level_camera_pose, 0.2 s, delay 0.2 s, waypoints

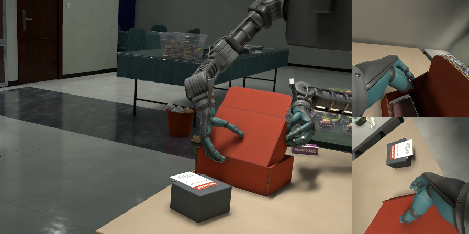R 190 386 1319, 83 49 -27, -56 71 -42, 82, tips 15 -2 124, 21 95 125, 4 95 126, -12 96 122. L 363 353 1328, -71 51 -48, -62 -14 77, 0, tips 16 -38 125, 22 -52 126, 4 -53 125, -12 -52 121. Base. Camera 1312, 1 23 97, 100 -6 0
R547597580583549473444571458082t500500500i500500500m500500500r500500500 L591588582429551452438486577000t500500500i500500500m500500500r500500500 B500500500

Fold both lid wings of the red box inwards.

R547597580583549473445572458082 L591589582429552452437485577032t500518499i498479499m500483500r500484500 B501500500
